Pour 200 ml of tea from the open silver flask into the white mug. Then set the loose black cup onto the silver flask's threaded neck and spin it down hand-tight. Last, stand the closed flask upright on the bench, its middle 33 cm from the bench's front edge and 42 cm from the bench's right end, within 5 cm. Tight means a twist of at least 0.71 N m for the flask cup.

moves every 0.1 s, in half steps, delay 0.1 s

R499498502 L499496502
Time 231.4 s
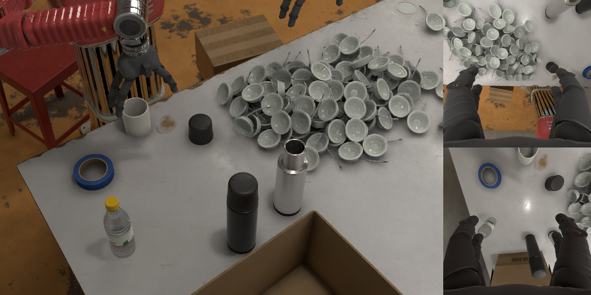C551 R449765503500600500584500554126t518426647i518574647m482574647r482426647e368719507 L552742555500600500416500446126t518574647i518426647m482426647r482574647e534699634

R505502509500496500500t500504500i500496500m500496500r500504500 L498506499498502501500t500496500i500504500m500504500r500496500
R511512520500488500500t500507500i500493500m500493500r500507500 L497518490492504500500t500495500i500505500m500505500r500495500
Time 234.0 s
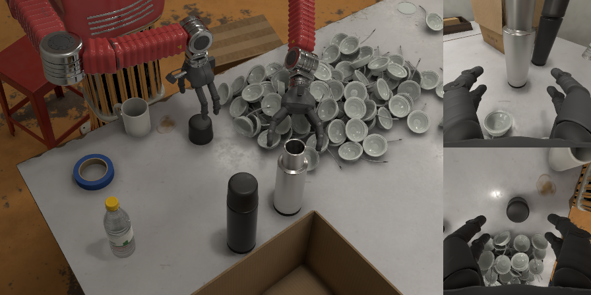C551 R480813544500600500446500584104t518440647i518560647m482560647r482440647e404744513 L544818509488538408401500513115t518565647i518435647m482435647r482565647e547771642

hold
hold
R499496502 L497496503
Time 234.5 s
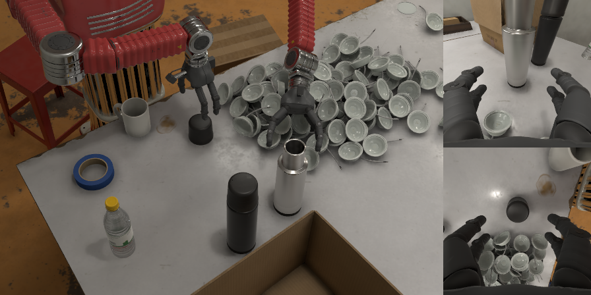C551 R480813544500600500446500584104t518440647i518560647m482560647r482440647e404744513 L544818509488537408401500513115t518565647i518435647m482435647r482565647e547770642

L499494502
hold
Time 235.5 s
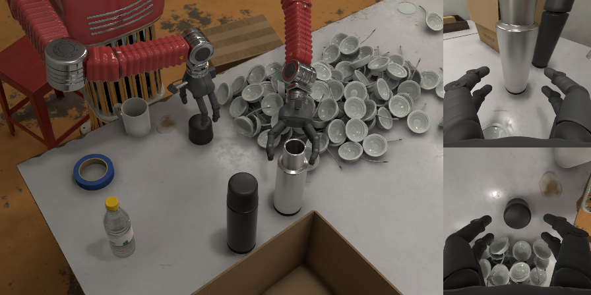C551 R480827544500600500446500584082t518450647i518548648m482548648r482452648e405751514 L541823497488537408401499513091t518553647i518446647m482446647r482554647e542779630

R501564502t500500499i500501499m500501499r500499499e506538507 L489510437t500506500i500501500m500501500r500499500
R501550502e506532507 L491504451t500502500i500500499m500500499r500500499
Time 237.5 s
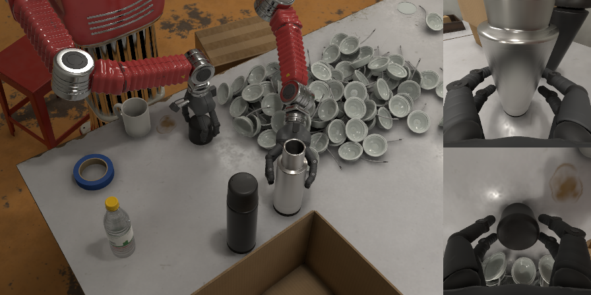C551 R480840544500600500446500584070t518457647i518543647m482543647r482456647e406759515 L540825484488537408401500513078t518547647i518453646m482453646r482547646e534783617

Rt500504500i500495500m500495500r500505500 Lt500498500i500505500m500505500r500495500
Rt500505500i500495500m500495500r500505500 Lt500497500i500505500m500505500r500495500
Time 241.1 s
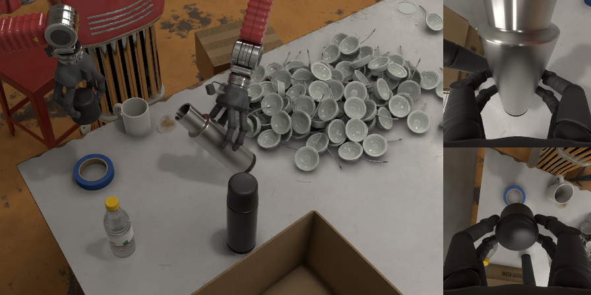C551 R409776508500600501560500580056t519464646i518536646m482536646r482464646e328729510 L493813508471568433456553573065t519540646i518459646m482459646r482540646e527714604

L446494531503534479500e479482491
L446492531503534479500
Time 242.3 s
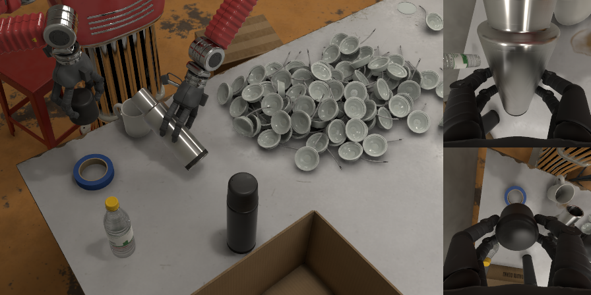C551 R409776508500600500561500580056t519464646i518536646m482536646r482464646e328729510 L462824524461583459530553579065t519540646i518459646m482459646r482540646e527725598

Ri502452479m502453480r502547480
Ri502452479m502453480r502547480 L499494502
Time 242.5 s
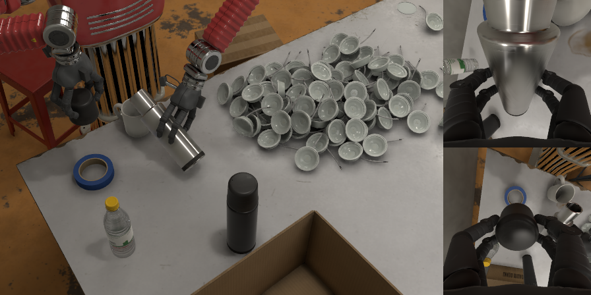C551 R409776508500600500561500580056t519464646i518536646m482536646r482464646e328729510 L461825525461583460533553578065t519540646i518459646m482459646r482540646e527726598

Ri502452479m502453480r502547480
Ri502452479m502453480r502547480
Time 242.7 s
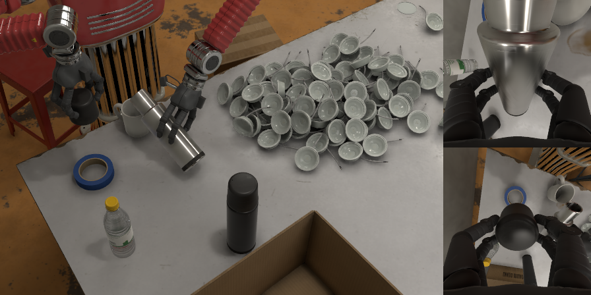C551 R409776508500600500561500580056t519464646i518536646m482536646r482464646e328729510 L461825525461583460533553578065t519540646i518459646m482459646r482540646e527726598

Ri502452479m502453480r502547480 L501492502
Ri502452479m502453480r502547480
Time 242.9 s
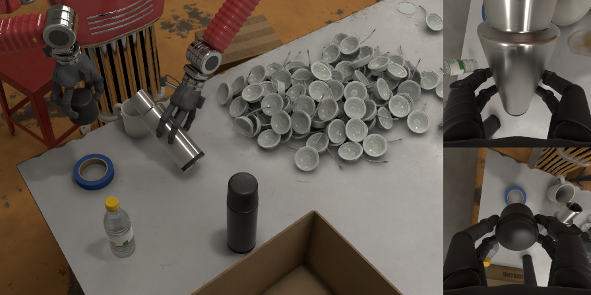C551 R409776508500600500561500580056t519464646i518536646m482536646r482464646e328729510 L461825525461583460533553578065t519540646i518459646m482459646r482540646e527726598

R497496505i502452479m502453480r502547480
Ri502452479m502453480r502547480
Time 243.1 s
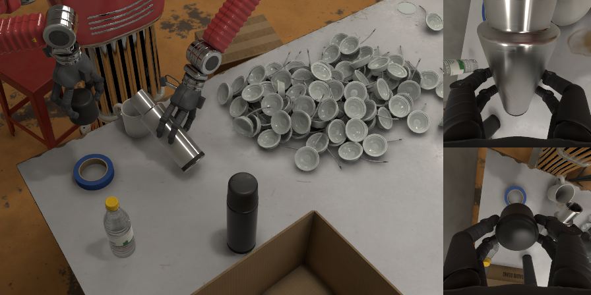C551 R409776508500600500561500580056t519464646i518536646m482536646r482464646e328729510 L461825525461583460533553578065t519540646i518459646m482459646r482540646e527726598

Ri502452479m502453480r502547480
Ri502452479m502453480r502547480
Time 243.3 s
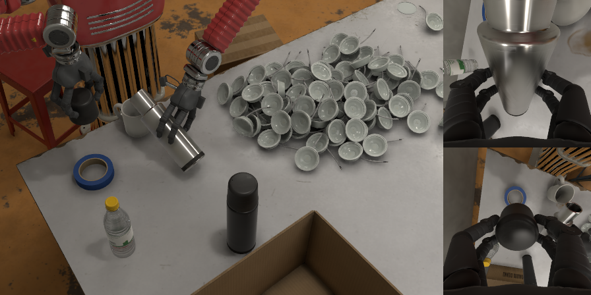C551 R409776508500600500561500580056t519464646i518536646m482536646r482464646e328729510 L461825525461583460533553578065t519540646i518459646m482459646r482540646e527726598

Ri502452479m502453480r502547480
Ri502452479m502453480r502547480
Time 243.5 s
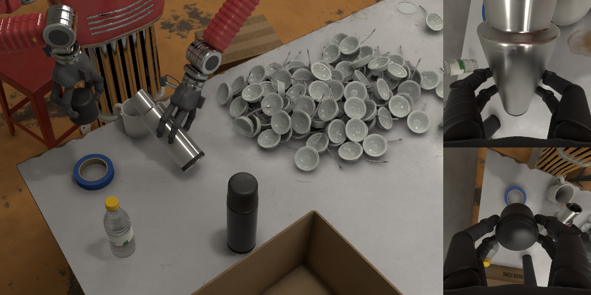C551 R409776508500600500561500580056t519464646i518536646m482536646r482464646e328729510 L461825525461583460533553578065t519540646i518459646m482459646r482540646e527726598

Ri502452479m502453480r502547480 L502498501495500495500e498498499
Ri502452479m502453480r502547480 L502502501489500490500e495500495
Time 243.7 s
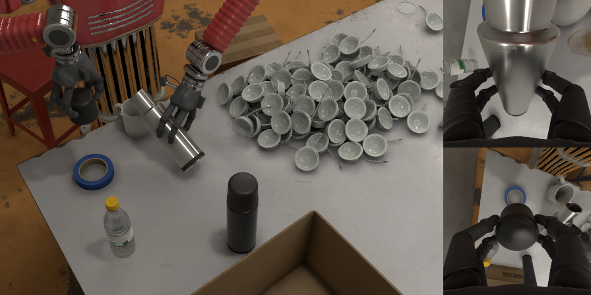C551 R409776508500600500561500580056t519464646i518536646m482536646r482464646e328729510 L461825524461583460533553578065t519540646i518459646m482459646r482540646e527726598

Ri502452479m502453480r502547480 L501504502486500485500e504518499
Ri502452479m502453480r502547480 L501500502485500483500
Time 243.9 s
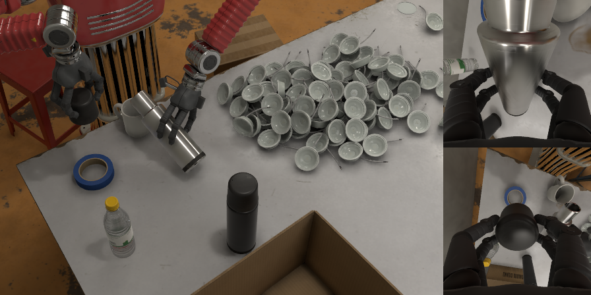C551 R409776508500600500561500580056t519464646i518536646m482536646r482464646e328729510 L462826524465583456535555576065t519540646i518459646m482459646r482540646e527727598

R499498502i502452479m502453480r502547480 L502490501483500482500
Ri502452479m502453480r502547480 L502478501483500482500
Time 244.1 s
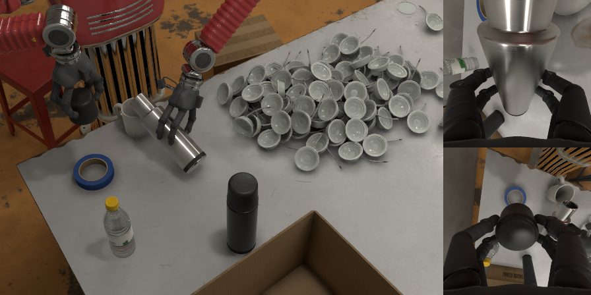C551 R409776508500600500561500580056t519464646i518536646m482536646r482464646e328729510 L462827524470583452538556573065t519540646i518459646m482459646r482540646e529731599

Ri502452479m502453480r502547480 L501474502483500484500
Ri502452479m502453480r502547480 L499472502486502485500
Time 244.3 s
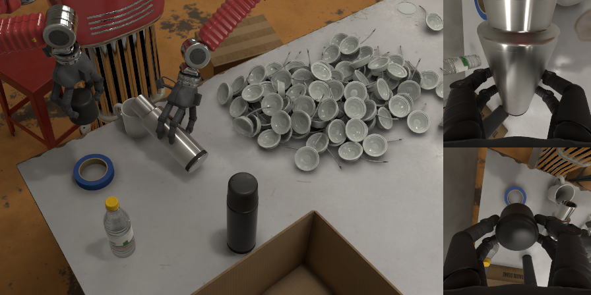C551 R409776508500600500561500580056t519464646i518536646m482536646r482464646e328729510 L462825524475581447542558570065t519540646i518459646m482459646r482540646e530732599

Rt499534488i502452479m502453480r502547480 L499476502486502487500
Ri502452479m502453480r502547480 L499476502489500489500
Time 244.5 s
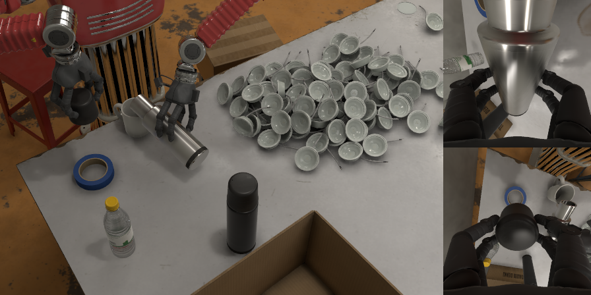C551 R409776508500600500561500580056t519464646i518536646m482536646r482464646e328729510 L462823524479580444545559567065t519540646i518459646m482459646r482540646e530732600

Ri502452479m502453480r502547480 L497482505491500490500
Ri503452479m503453480r503547480 L497482503492500492500
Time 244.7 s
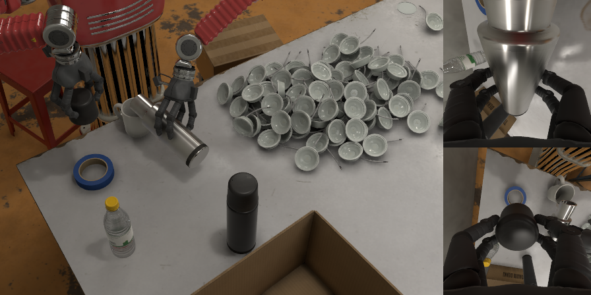C551 R409776508500600500561500580056t519464646i518536646m482536646r482464646e328729510 L462821524482579441547559565065t519540646i518459646m482459646r482540646e530733600

Ri503452479m503453480r503547480 L497486505495500495500
Ri503452479m503453480r503547480 L499488504495500497500
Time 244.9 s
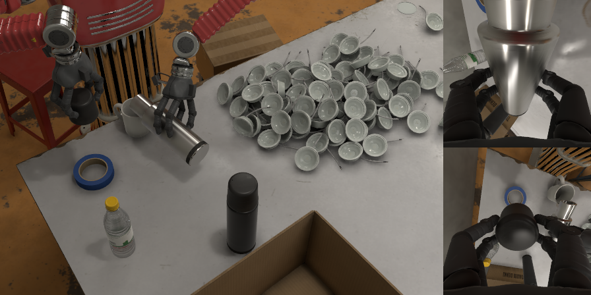C551 R409776508500600500561500580056t519464646i518536646m482536646r482464646e328729510 L462820524484577439549560563065t519540646i518459646m482459646r482540646e530733600

Ri503452479m503453480r503547480 L499490504497500497500
Ri503452479m503453480r503547480 L499490502497500497500
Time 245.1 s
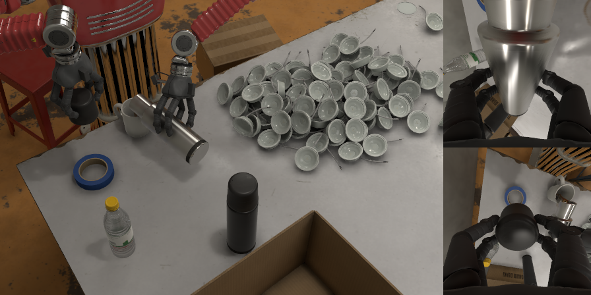C551 R409776508500600500561500580056t519464646i518536646m482536646r482464646e328729510 L462820524485577438550560562065t519540646i518459646m482459646r482540646e530733600

Ri503452479m503453480r503547480 L497490503497500497500
Ri503452479m503453480r503547480 L499490502
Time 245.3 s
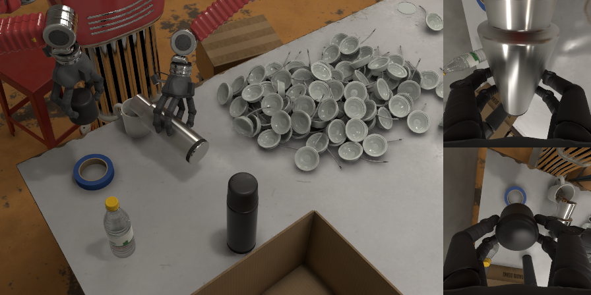C551 R409776508500600500561500580056t519464646i518536646m482536646r482464646e328729510 L462819524486577437551560562065t519540646i518459646m482459646r482540646e530733600

Ri503452479m503453480r503547480 L499492504498500499500
Ri503452479m503453480r503547480 L499490502498500499500
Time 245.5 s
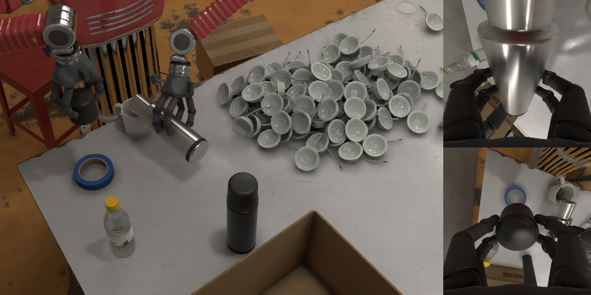C551 R409776508500600500561500580056t519464646i518536646m482536646r482464646e328729510 L462819524487576437551560562065t519540646i518459646m482459646r482540646e530733600

Ri503452479m503453480r503547480 L499492504498500499500
Ri503452479m503453480r503547480 L499490502
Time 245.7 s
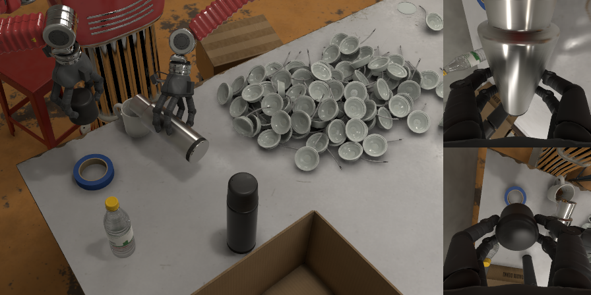C551 R409776508500600500561500580056t519464646i518536646m482536646r482464646e328729510 L462819524487576436551560561065t519540646i518459646m482459646r482540646e530733600

Ri503452479m503453480r503547480
Ri503452479m503453480r503547480
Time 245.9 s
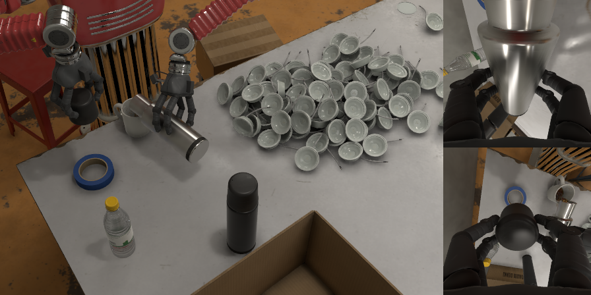C551 R409776508500600500561500580056t519464646i518536646m482536646r482464646e328729510 L462819524487576436551560561065t519540646i518459646m482459646r482540646e530733600

Ri503452479m503453480r503547480
Ri503452479m503453480r503547480
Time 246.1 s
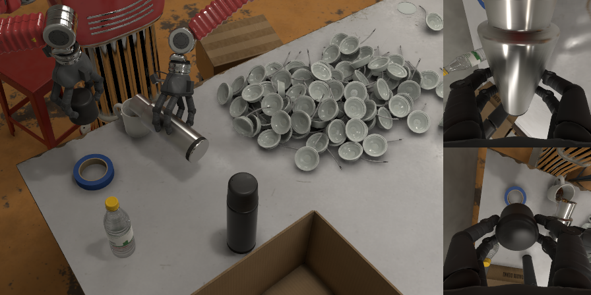C551 R409776508500600500561500580056t519464646i518536646m482536646r482464646e328729510 L462819524487576436551560561065t519540646i518459646m482459646r482540646e530733600

Ri503452479m503453480r503547480
Ri503452479m503453480r503547480
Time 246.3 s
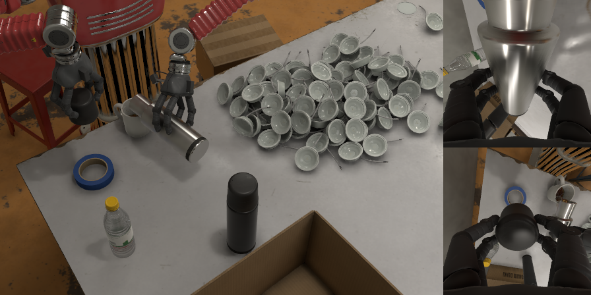C551 R409776508500600500561500580056t519464646i518536646m482536646r482464646e328729510 L462819524487576436551560561065t519540646i518459646m482459646r482540646e530733600

Ri503452479m503453480r503547480
Ri503452479m503453480r503547480 L499492502499500498500
